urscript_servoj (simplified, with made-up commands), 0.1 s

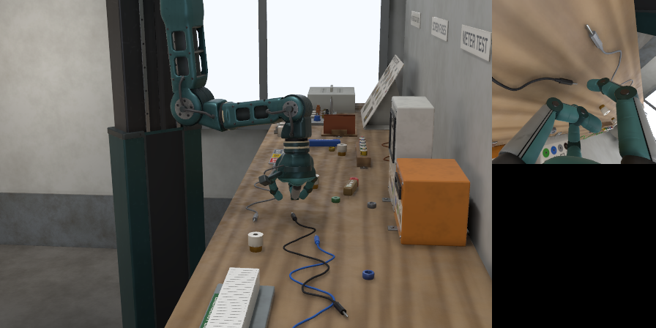R joints -33 -4 103 -9 -94 -119, 261 177 905, -44 24 -87, -76 42 50, 47, tips 0 30 106, 28 16 153, -29 16 153. Torso joints 843. Base. Camera 1476 -754 1398, -81 53 -25, 55 83 -2
servoj([-0.5830, -0.0705, 1.7939, -0.1541, -1.6425, -2.0708])
rq_move(174)
set_thumb([0.000, 0.030, 0.106])
set_index([0.028, 0.016, 0.153])
set_middle([-0.029, 0.016, 0.153])
set_torso([0.843])
set_base([0.000, 0.000, 0.0000])

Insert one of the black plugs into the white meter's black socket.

servoj([-0.5845, -0.0732, 1.7900, -0.1560, -1.6346, -2.0678])
set_middle([-0.028, 0.016, 0.153])
set_base([0.000, 0.000, -0.0001])
